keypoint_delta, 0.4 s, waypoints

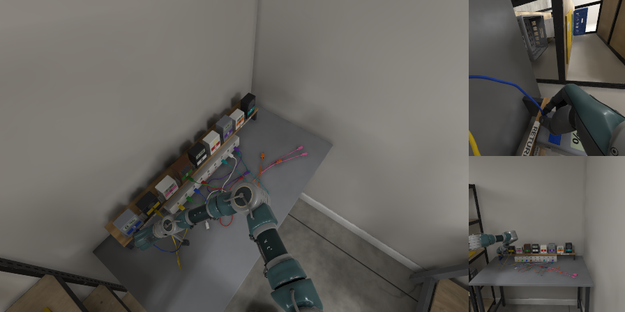R -380 999 259, -56 71 42, -61 -1 -79, 0, tips 16 37 124, 17 52 126, 6 45 63, -10 43 56, -22 42 51. Base. Camera 1119, 0 83 55, 100 0 0

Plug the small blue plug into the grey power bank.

R495497510499499500499499500t503533484i506468481m500500500r500500500l500500500 B500500500
